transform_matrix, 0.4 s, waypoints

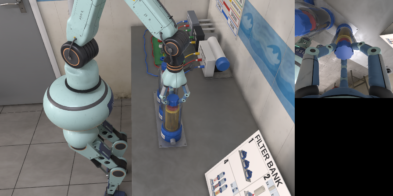R 357 -194 234, -1 1 -100, 8 -100 -1, 43, tips 0 -29 146, 27 14 146, -25 15 146. Base. Camera 247 -941 931, 1 74 -68, 100 -4 -3
matrix: 0.997 0.082 -0.009 0.357 0.082 -0.997 0.006 -0.194 -0.008 -0.006 -1.000 0.234; gripper: 0.043; thumb: 0.000 -0.029 0.146; index: 0.027 0.014 0.146; middle: -0.025 0.015 0.146
base: 0.000 0.000 0.000

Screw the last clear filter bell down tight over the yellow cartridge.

matrix: 0.745 -0.667 -0.008 0.356 -0.667 -0.745 0.007 -0.195 -0.010 0.000 -1.000 0.235; gripper: 0.029; thumb: 0.000 -0.006 0.136; index: -0.003 0.001 0.131; middle: 0.003 -0.003 0.130
